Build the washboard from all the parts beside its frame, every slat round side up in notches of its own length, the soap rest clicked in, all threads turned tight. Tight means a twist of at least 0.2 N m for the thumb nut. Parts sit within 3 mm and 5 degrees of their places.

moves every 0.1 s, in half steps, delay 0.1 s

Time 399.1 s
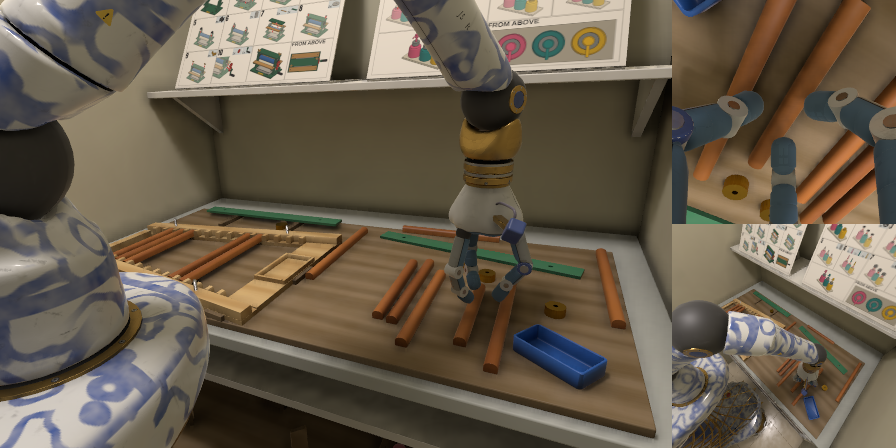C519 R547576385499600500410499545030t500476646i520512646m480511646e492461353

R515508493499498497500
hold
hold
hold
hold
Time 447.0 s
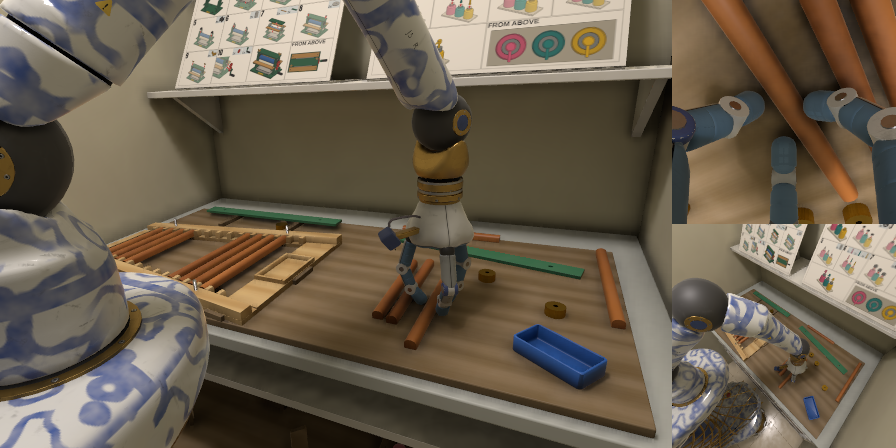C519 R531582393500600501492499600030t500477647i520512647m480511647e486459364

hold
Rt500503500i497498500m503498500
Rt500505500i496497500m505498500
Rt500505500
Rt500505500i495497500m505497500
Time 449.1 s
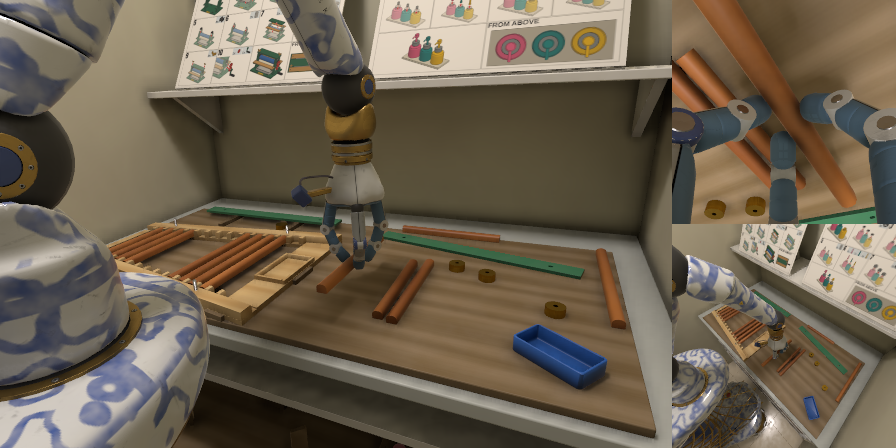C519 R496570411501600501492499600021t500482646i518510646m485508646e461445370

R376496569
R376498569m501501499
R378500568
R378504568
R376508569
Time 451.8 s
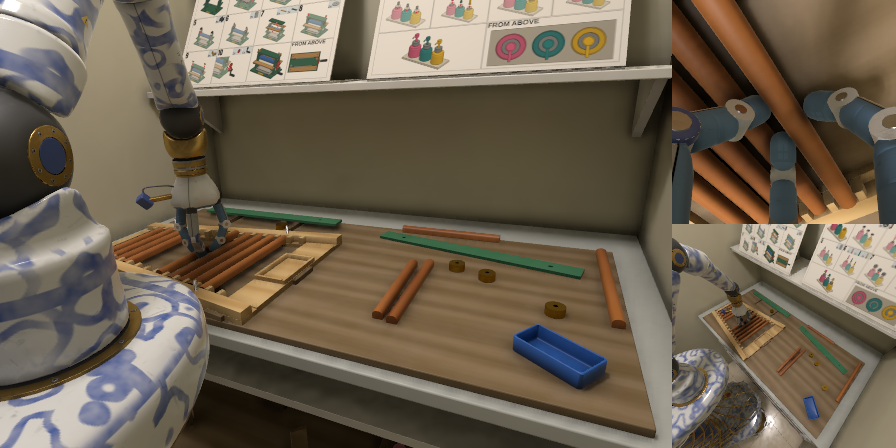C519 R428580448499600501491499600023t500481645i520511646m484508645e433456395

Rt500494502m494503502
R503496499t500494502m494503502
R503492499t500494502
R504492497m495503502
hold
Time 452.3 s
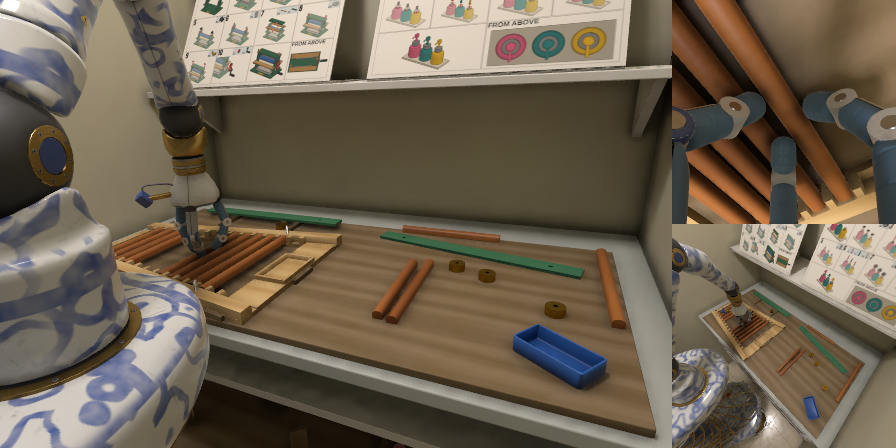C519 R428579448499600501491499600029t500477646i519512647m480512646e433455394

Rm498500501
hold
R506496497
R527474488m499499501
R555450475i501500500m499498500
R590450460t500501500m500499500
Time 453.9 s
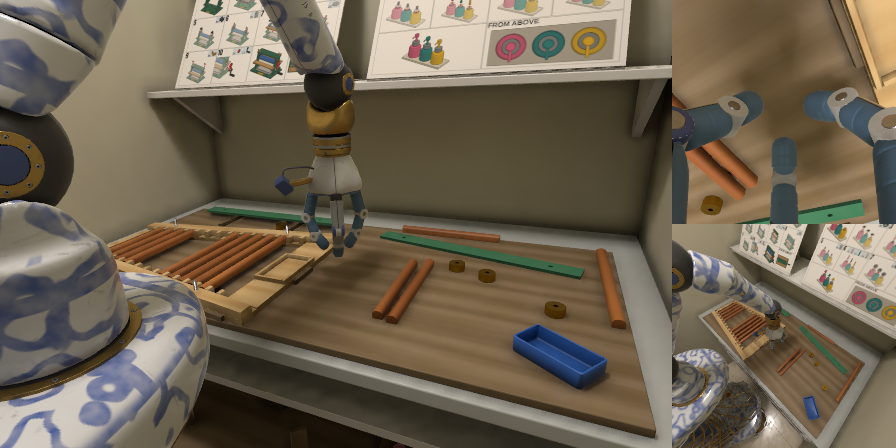C519 R501570417499600501492499600030t500476647i520512647m480512647e467449372

R625524445
R608534452
R585540462499500497500
R548526478
R517510493
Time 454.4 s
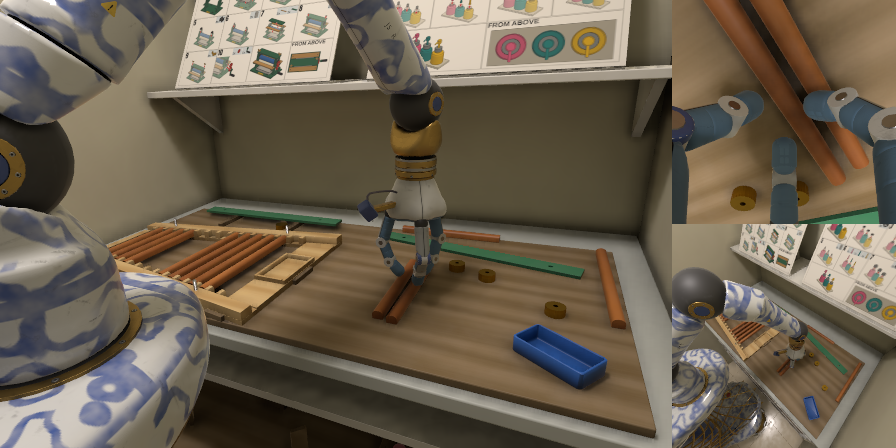C519 R527578406499600500492500600030t500476647i520512647m480512647e482458369

hold
hold
hold
hold
R500508500
R503514499
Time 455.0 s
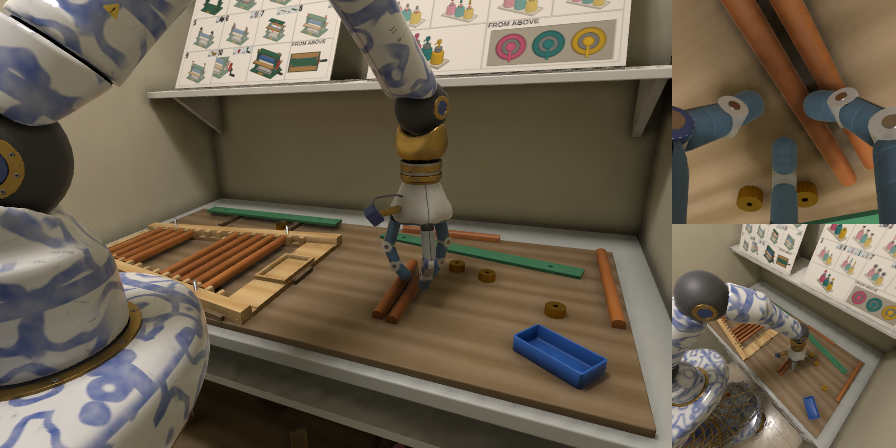C519 R527578406500600500492500600030t500476647i520512647m480512647e483459369

R509512496
R516504491
R522500489
R519500490
R504504497
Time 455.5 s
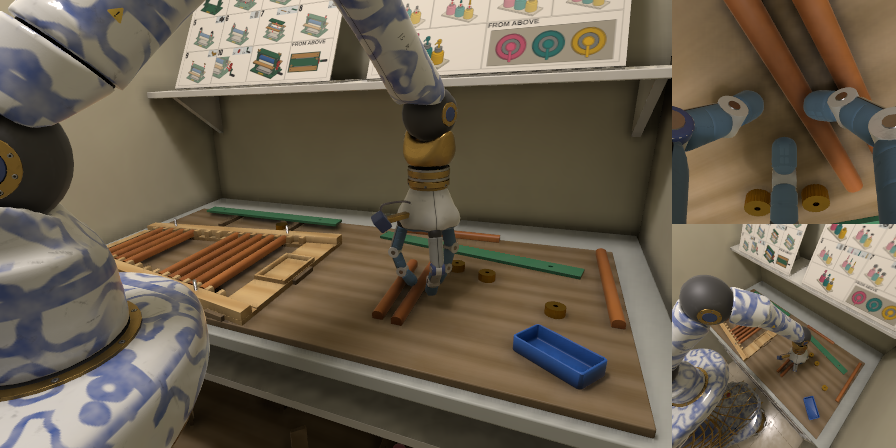C519 R531580404500600500492500600031t500476647i520512647m480512647e485461368

R490510506
R490514506
R496516503
R498510499
hold
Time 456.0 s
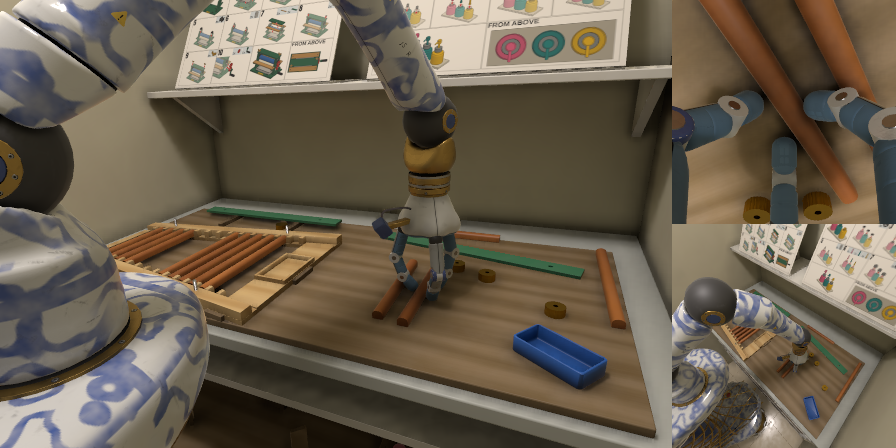C519 R530583405500600500492500600031t500476647i520512647m480512647e486462370

Rt500505500i496498500m504497500
hold
Rt500505500
Rt500505500i496497500m504498500
Rt500502499i497498499m503499499
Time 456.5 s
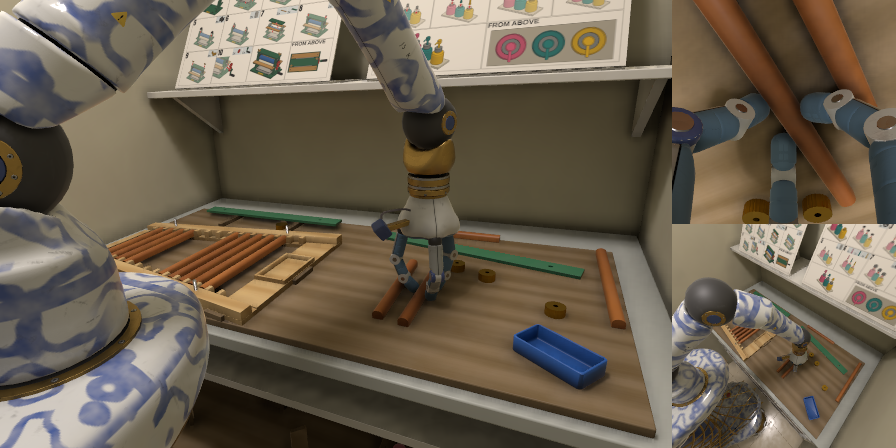C519 R529583405500600501492499600022t500481647i518511647m483509647e486462370

hold
hold
hold
hold
R492476502
R476450510
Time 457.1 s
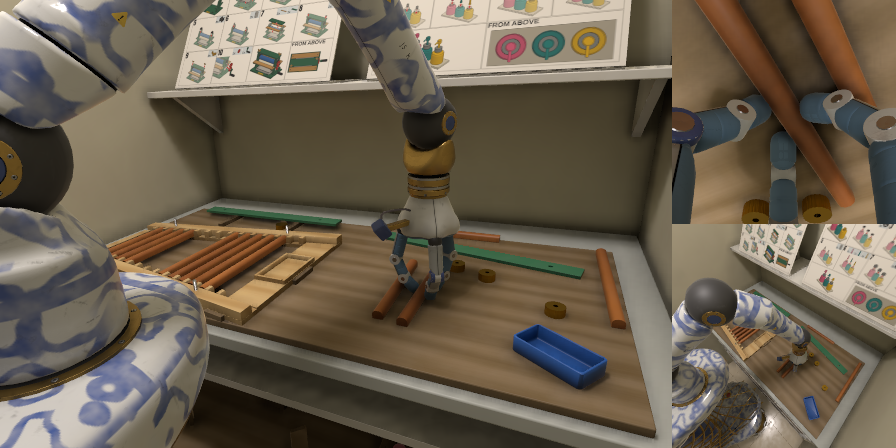C519 R529583405500600501492499600021t500482646i518510647m484508646e485461369

R437444527i496498498m501501499
R399454547
R376468555
R371478557i497498499m502501500
R371486557
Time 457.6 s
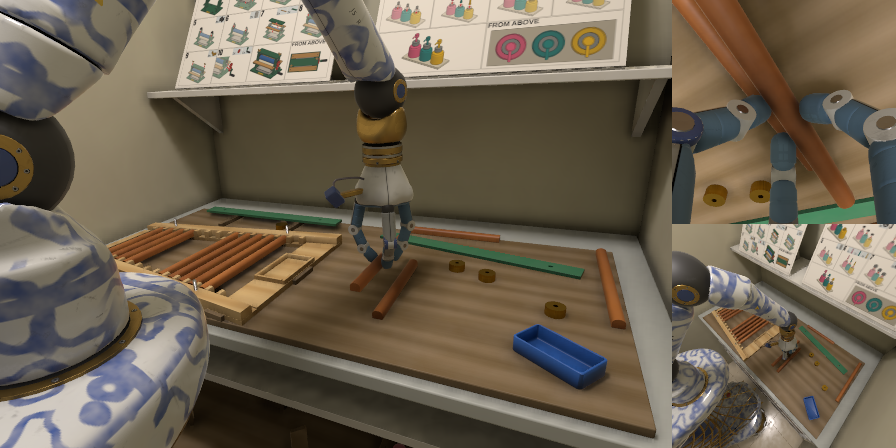C519 R510572413501600501492499600021t500482646i517510646m484509646e472451371

R371490557
R369494556
R369496556
R371498557m501499499
R371500557
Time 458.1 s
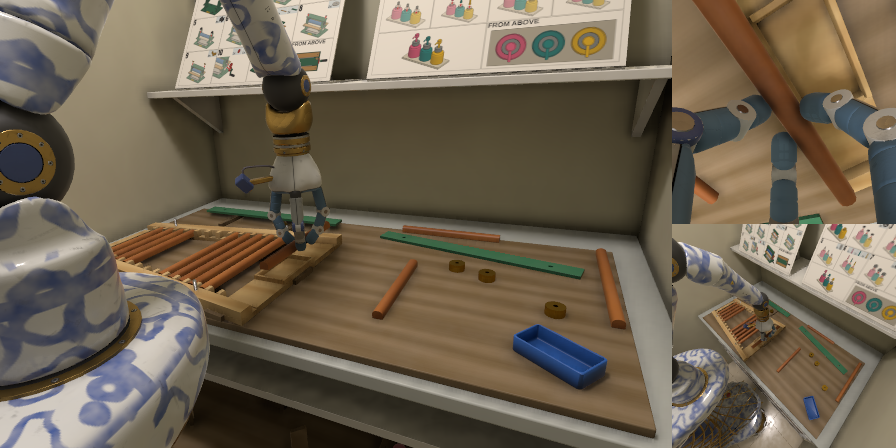C519 R472569429501600500492500600021t500482646i518510647m484509646e451446379

R371504557
R369506556
R371510557m502501500
R376516555
R392528548
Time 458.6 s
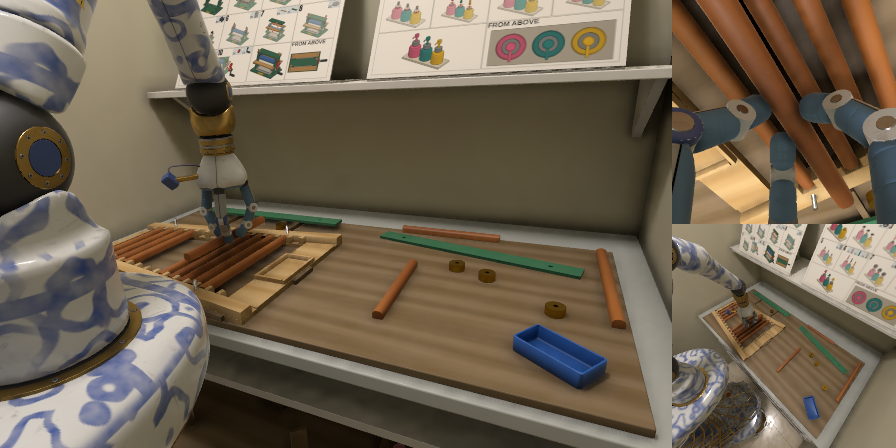C519 R437571444500600500492500600021t500482646i517510647m484508646e436451389

R413534539
R450522521
R483508507i497498499
hold
hold
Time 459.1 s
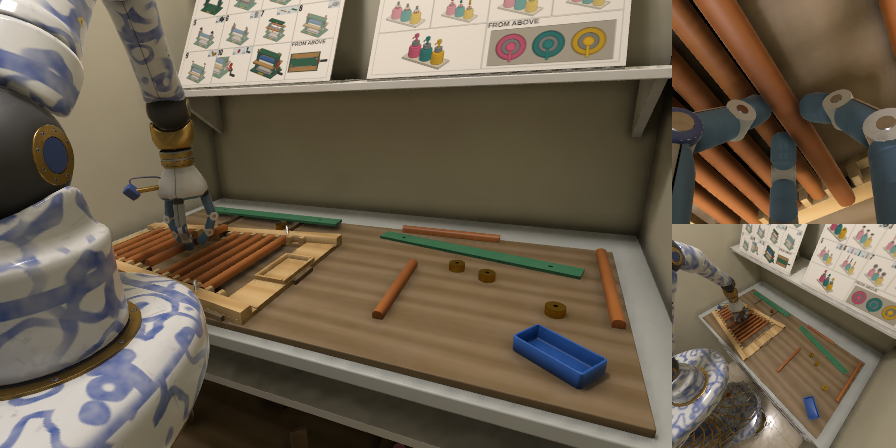C519 R422576450500600500492500600021t500482646i518510647m484509646e430456395

hold
R500506500502498501500
R500514500
R500518500
R502516501501500498500i498499499
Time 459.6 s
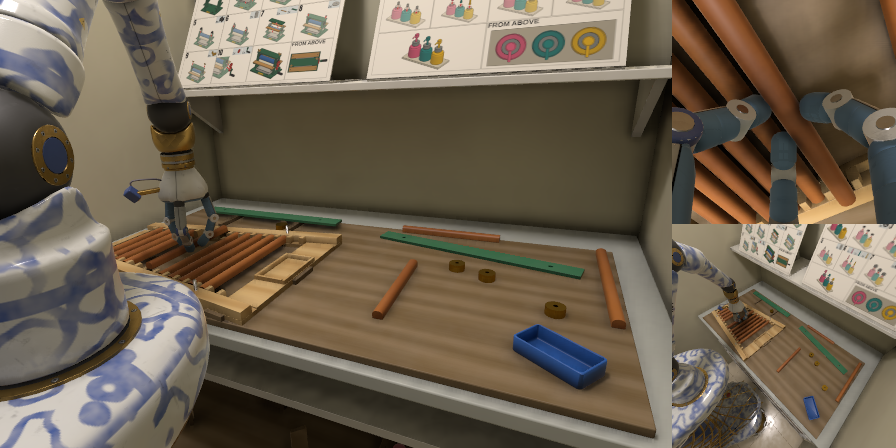C519 R422578451499600501491499600021t500482646i518510647m484509646e430456395

R500508500i499500500m501500500
Rt500499500i501500500m499500500
R500502500t500498500i501501500m498501500
Rt500497500i502501500m497501500
Rt500496501i502501500
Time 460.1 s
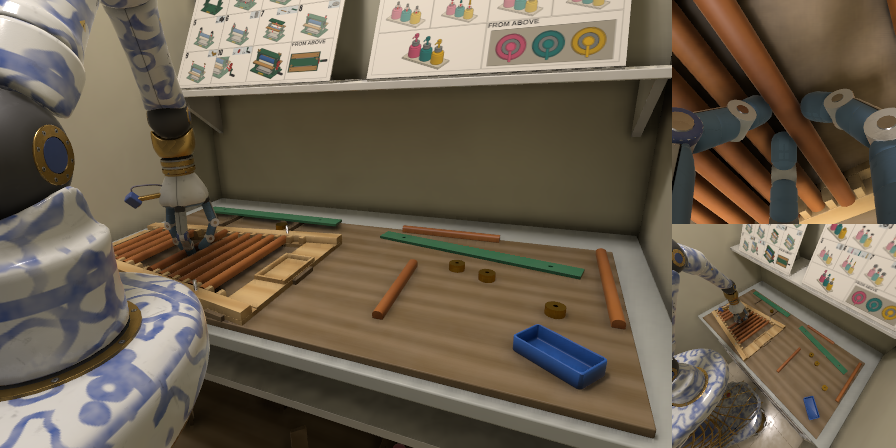C519 R422580451500600501491499600022t500482645i519511647m485509646e430457396

Rt500496501m496502501
Rt500496501
Rt500495501m496503501
R501496498m496503502
R501490498t500495502m495503502
Rt500495502
R500496500
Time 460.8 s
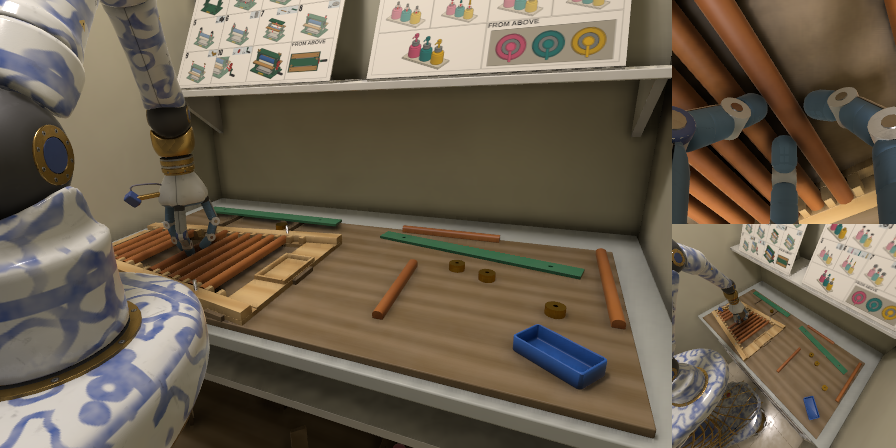C519 R421579451500600501491499600028t500478646i520512647m481511646e430457396

Rm501499500
Rm502499499
R505496498t500498501
R525472488
R552450476
R587450461t500500499m499500500
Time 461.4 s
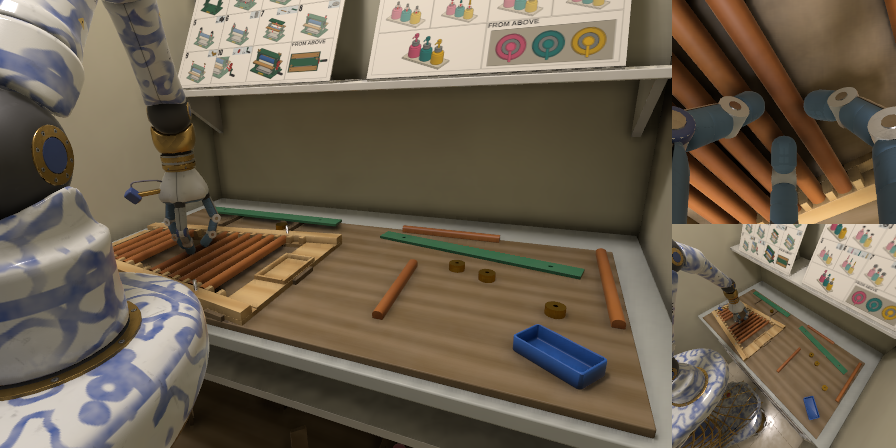C519 R423576450500600501491499600030t500476647i520512647m481511646e431455394

R614466450t500501499
R629480443
R632488442m499501500
R632494442
R629500443498498499500
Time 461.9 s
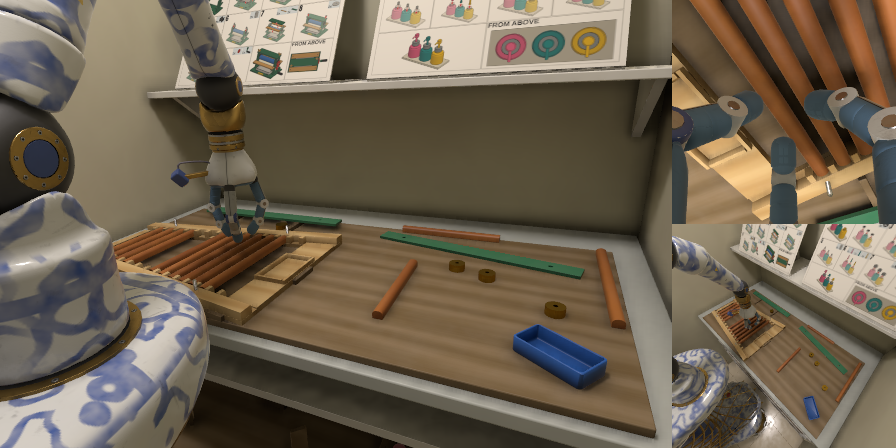C519 R456568436500600502491498600030t500476646i520512647m480511646e448446380

R630504441
R630506441
R629508443e553510481
R629512443498500499500e556516485
R629518443
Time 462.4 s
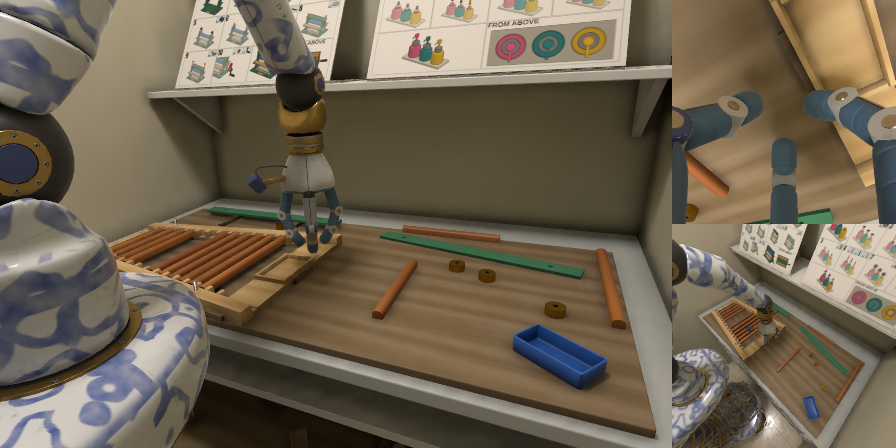C519 R487569422500600501490499599031t500476646i520512647m480512646e460447374

R624524445
R606534451
R585540462
R547528480
hold
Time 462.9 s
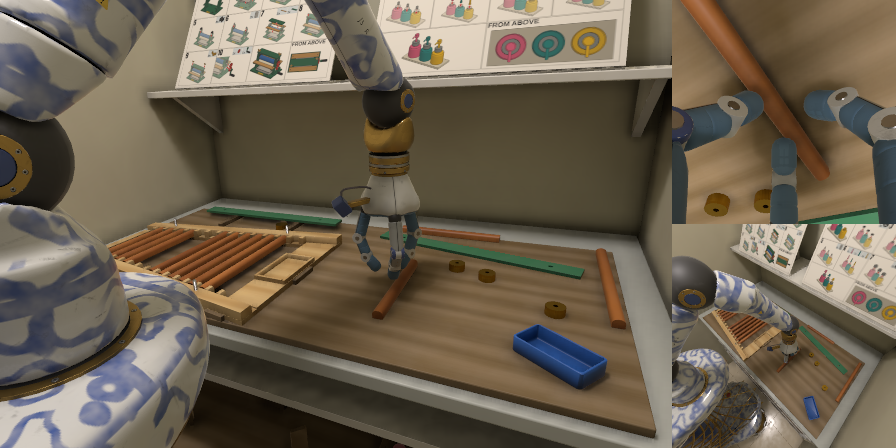C519 R519577409500600501490499599031t500476646i520512647m480512646e478456371

hold
hold
R500510500
R500520500500498500500
R500524500
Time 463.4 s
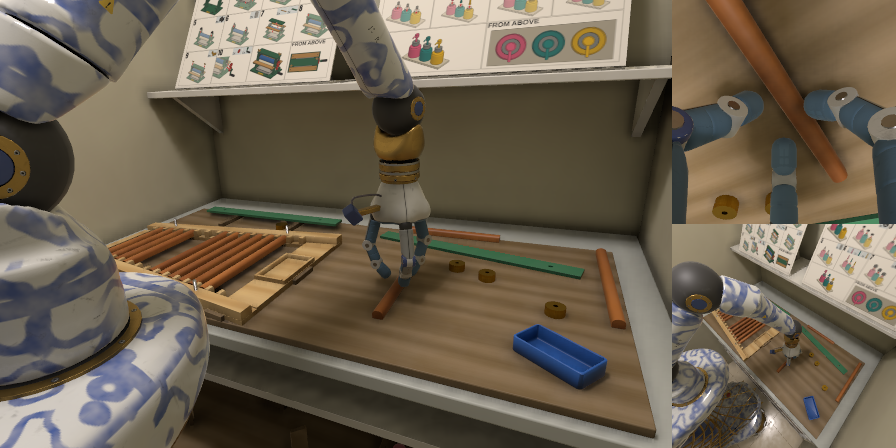C519 R519579409500600501490499599031t500476646i520512647m480512646e479457372

R500524500
hold
R500504500
Rt500502500i497499500m501499500
Rt500504500i496498500m503498500
Rt500504500
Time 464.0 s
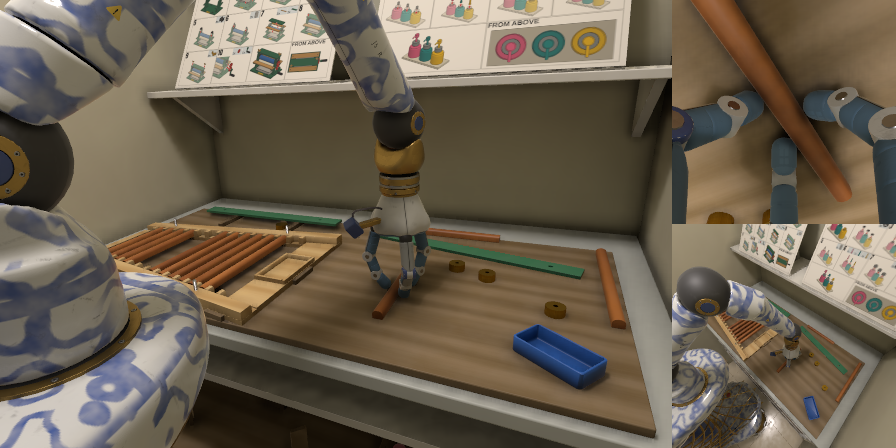C519 R519583409500600501489499599029t500477646i520511647m480512646e481459373

Rt500504500i496498500m503498500
Rt500504500i496498500m504498500
Rt500502500i499500500
Ri498499499m501500500
Rt500502499i496498498m502499499
hold
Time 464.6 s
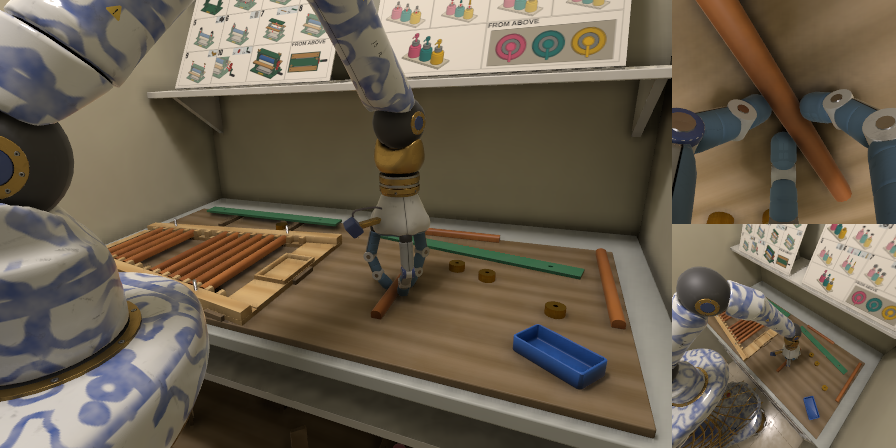C519 R519583409500600501489499599022t500482646i518510647m484509646e480459373

Ri495497499m502499499
Rm502500499
hold
hold
R495478502
R485454507
